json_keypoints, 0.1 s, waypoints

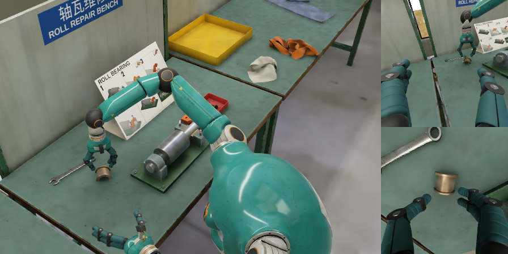R 504 -412 74, 2 1 -100, -97 -23 -2, 51, tips 0 -35 145, 12 34 146, -12 33 146. L 458 -25 195, 50 -87 -7, -85 -47 -23, 126, tips 0 75 145, 12 -74 147, -12 -74 147. Base. Camera 416 794 1258, -17 -75 -65, -98 20 2
{"right": {"points": [501.6, -412.1, 194.2, 538.8, -403.3, 75.1, 469.5, -419.7, 73.5], "thumb": [0.0, -34.9, 145.2], "index": [11.5, 33.6, 146.1], "middle": [-11.5, 33.3, 146.1]}, "left": {"points": [398.6, 79.3, 203.0, 396.1, -58.8, 177.6, 520.4, 9.8, 211.7], "thumb": [0.0, 75.1, 145.4], "index": [11.5, -74.1, 146.5], "middle": [-11.5, -74.1, 146.5]}, "base": [0.0, 0.0, 0.000]}

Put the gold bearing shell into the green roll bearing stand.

{"right": {"points": [503.7, -421.5, 190.3, 539.5, -419.3, 70.4, 468.6, -424.1, 70.2], "thumb": [0.0, -34.6, 145.3], "index": [11.5, 34.0, 146.2], "middle": [-11.5, 33.7, 146.1]}, "left": {"points": [398.5, 79.3, 203.0, 395.9, -58.9, 177.6, 520.3, 9.7, 211.7]}}
